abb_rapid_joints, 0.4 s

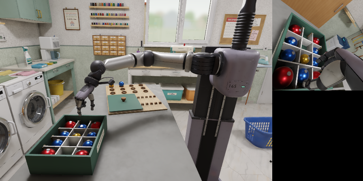R joints 85 110 89 70 -75 -50 -19, 297 -673 1003, 0 1 -100, 90 -43 0, 34, tips 13 7 105, 12 71 106, 5 36 62, -8 34 55. Torso joints 825. Base. Camera 849 -371 1315, -93 -14 -34, -15 99 2
MoveAbsJ [85.0,110.4,88.9,70.5,-74.9,-49.6,-18.9], vmax, fine, tool0;
g_MoveTo 34.5;
Set_thumb [12.6,6.8,104.8];
Set_index [12.5,71.3,105.6];
Set_middle [5.4,36.4,61.9];
Set_ring [-8.3,34.1,54.7];
Set_torso [824.7];
Set_base [0.0,0.0,0.0];

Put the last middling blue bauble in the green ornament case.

MoveAbsJ [92.8,125.2,85.0,74.3,-62.2,-61.8,-52.4], vmax, fine, tool0;
g_MoveTo 34.4;
Set_thumb [12.8,7.1,104.8];
Set_index [12.5,71.8,105.6];
Set_middle [5.4,36.6,62.1];
Set_ring [-8.3,33.9,54.6];
Set_base [0.1,0.0,0.0];
